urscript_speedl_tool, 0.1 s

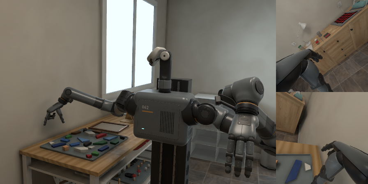R -547 450 1503, 0 100 0, -89 0 -45, 71, tips 17 -13 122, 29 105 123, 6 44 75, -13 40 67. L 283 287 627, 0 100 0, 44 0 90, 96, tips 17 13 122, 29 -106 123, 6 -107 125, -18 -107 121. Base. Camera 603, 0 15 99, 100 -3 0

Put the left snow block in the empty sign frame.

speedl(in_tool([0.000, 0.000, 0.000, 0.00, 0.00, 0.00]), a=5) # right
rq_move(67) # right
set_thumb([0.000, 0.000, 0.000]) # right
set_index([0.000, 0.000, 0.000]) # right
set_middle([0.000, 0.000, 0.000]) # right
set_ring([0.000, 0.000, 0.000]) # right
speedl(in_tool([0.000, 0.000, 0.000, 0.00, 0.00, 0.00]), a=5) # left
rq_move(0) # left
set_thumb([0.000, 0.000, 0.000]) # left
set_index([0.000, 0.000, 0.000]) # left
set_middle([0.000, 0.000, 0.000]) # left
set_ring([0.000, 0.000, 0.000]) # left
set_base([0.000, 0.000, 0.00])
